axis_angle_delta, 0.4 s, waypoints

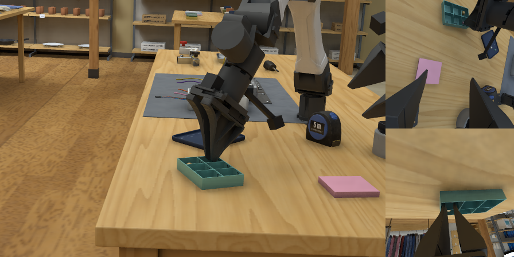R 397 57 27, 51 25 -82, -45 90 -1, 13. L 196 193 158, 47 -40 -79, -8 -91 42, 75. Camera 669 1071 341, -22 -94 -25, -98 21 5

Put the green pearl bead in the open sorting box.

right position: -1.3 -6.1 3.6; rotation: 0.74 -0.66 -0.11 1.5; gripper: 1.7
